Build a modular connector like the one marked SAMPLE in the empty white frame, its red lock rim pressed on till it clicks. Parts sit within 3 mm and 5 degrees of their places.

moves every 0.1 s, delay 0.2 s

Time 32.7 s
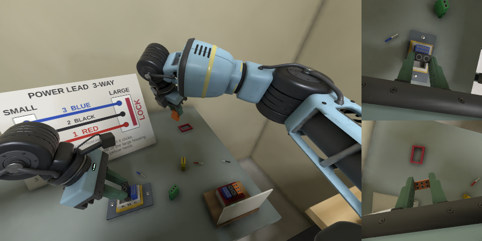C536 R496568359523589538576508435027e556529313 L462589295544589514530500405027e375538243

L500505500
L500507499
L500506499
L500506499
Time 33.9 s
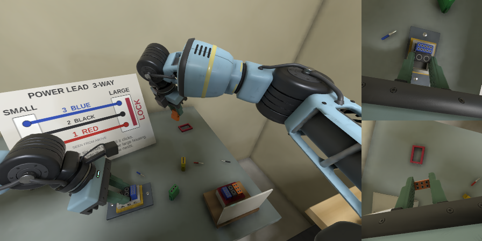C536 R496568359523589538576508435027e556529313 L462596295544589514530501405027e375542243

L500500500500500500500
hold
hold
hold
L500500500500500500519
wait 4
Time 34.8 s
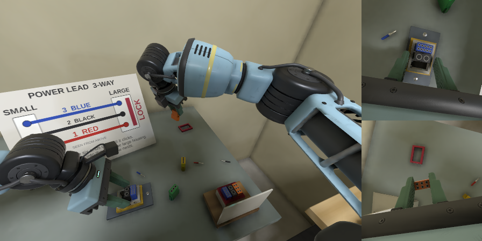C536 R496568359523589538576508435027e556529313 L462596295544589514530500405046e375542243

hold
R497500496500495500500 L500492500
R494501492499489499500 L499483499
R489501485499482499500 L492475496501500501500
R485502480499475499500 L482472493502500502500
R483503476499470498500 L466476487504499503500
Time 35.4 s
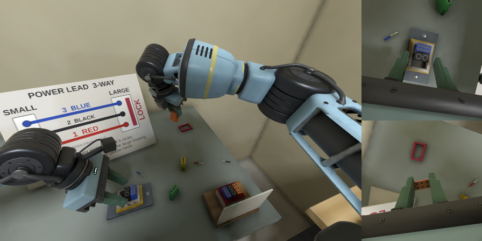C536 R494569356520589540582507444027e557529313 L462591295544589514530501405046e375540243

R481503474499469498500 L454481483506498504500e477495453
R480502473499468498500 L448487480507498504500e476498443
R481502473499468498500 L449491481507498504500e481502444
R481503473499468499500 L456494483506498504500e487505451
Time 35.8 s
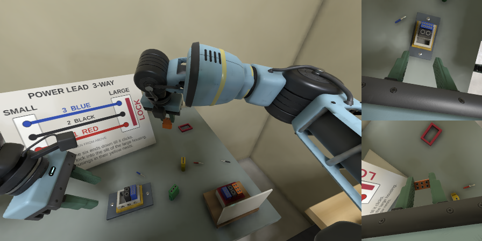C536 R487570346503589545599505484027e561530313 L446581289539589522532509406046e368537230

R481503473499468499500 L465495487505499504500
R481503473500468499500 L475497491
R481502472500468499500 L484498495502500501500
R481502472500468499500 L492499498
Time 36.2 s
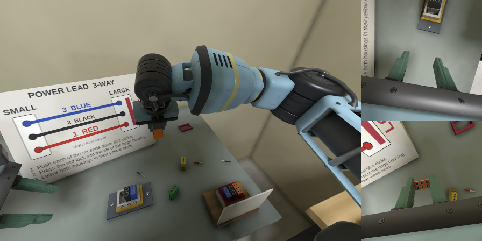C536 R479570334484590541595502532027e564531314 L429578283534589530533519407046e361538208

R482503471500467499500 L498500499
R482503471500467500500e500503501
R482503471500468500500e496503500
R482502470500468500500
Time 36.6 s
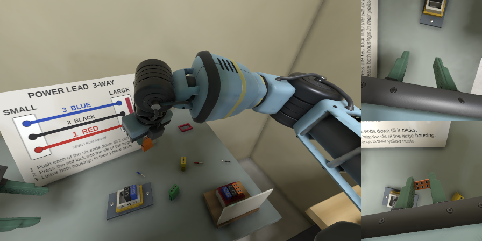C536 R471571322467590530569501572027e565533314 L426578281534589532533520408046e361539204

R482502469500467500500
R483504470500467500500
R484503470500467500500
R485505471500468500500
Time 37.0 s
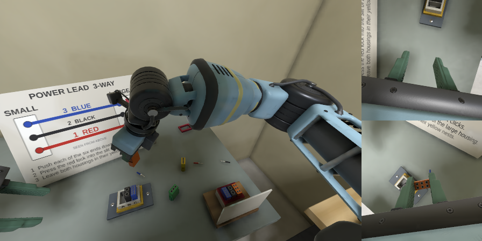C536 R464573311458589515534500594027e563537315 L426579282534589531533520408046e361539204

R486508473500471500500
R489514478500476500500
R492519483500482500500
R496518491500490500500
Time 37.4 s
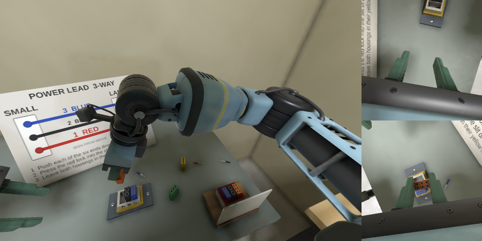C536 R457576297456589493483500599027e557541315 L426579282534589531533520408046e361539204

R499515497500496500500
R500509499
hold
hold
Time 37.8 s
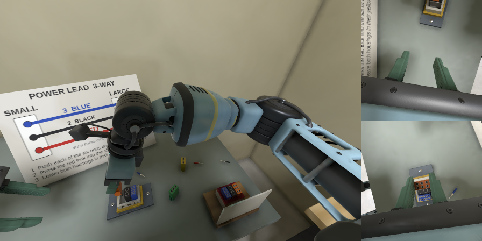C536 R455583294457589487470500595027e554546315 L426579282534589531533520408046e361539204

hold
R502504498
R504508495500499500500
R503512496
R501513499
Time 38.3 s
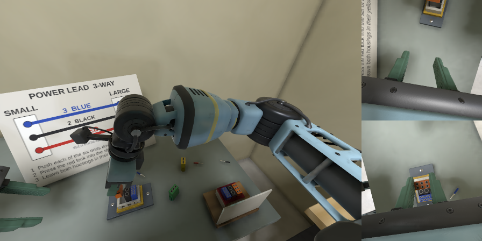C536 R456584293457589487470500595027e554547315 L426579282534589531533520408046e361539204

R500509500
hold
hold
hold
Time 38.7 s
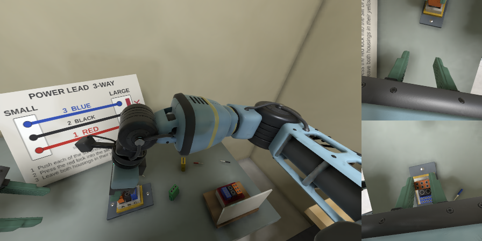C536 R456588292457589486470500595027e555550314 L426579282534589531533520408046e361539204

R501502500
R501504501
R500505501
R500505500
R500506499
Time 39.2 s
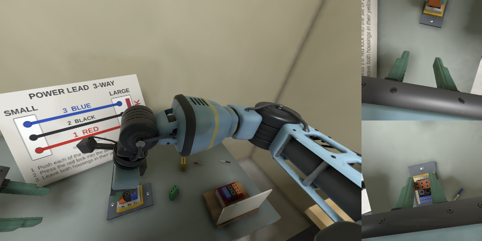C536 R457589292457589486470500595027e555550315 L426579282534589531533520408046e361539204

R500507500
R500506500
R500505500
R500505500
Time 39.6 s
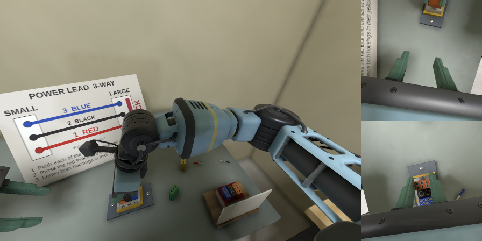C536 R457591292457589486470500595027e555552314 L426579282534589531533520408046e361539204

R500506500
R500506500
R500505500
hold
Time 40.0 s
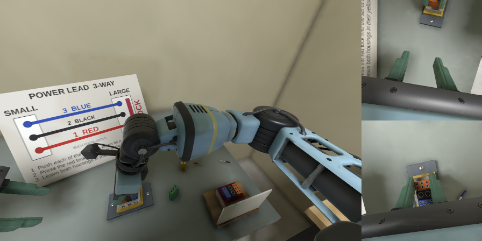C536 R456594292457589486470500595027e556553314 L426579282534589531533520408046e361539204

hold
R500500500
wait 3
R500500500500500500519
hold
hold
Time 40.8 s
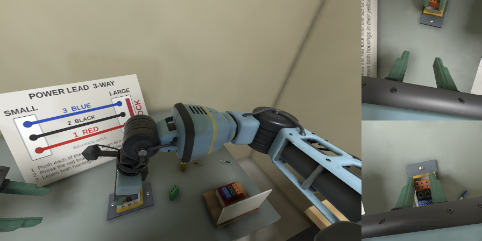C536 R456595292457589486470500595027e556554314 L426579282534589531533520408046e361539204

hold
hold
hold
R500492500
R501483501
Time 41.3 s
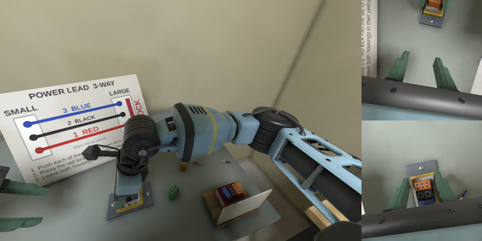C536 R456595292457589486470500595046e556554314 L426579282534589531533520408046e361539204

R504475507500503500500
R508474515500507500540
R515480528500513500500
R521489539500518500500
